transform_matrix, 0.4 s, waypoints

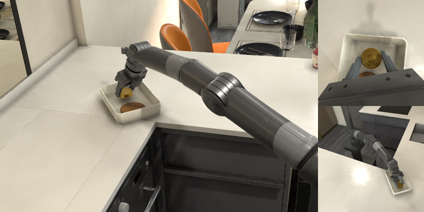R 840 -472 42, 46 -27 -84, -50 -87 0, 60. Camera 180 960 850, 30 -82 -49, -95 -31 -7
matrix: 0.734 -0.495 0.465 0.840 -0.417 -0.869 -0.267 -0.472 0.536 0.002 -0.844 0.042; gripper: 0.060

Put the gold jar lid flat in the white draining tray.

matrix: 0.735 -0.495 0.464 0.839 -0.420 -0.869 -0.263 -0.472 0.533 -0.001 -0.846 0.034; gripper: 0.048
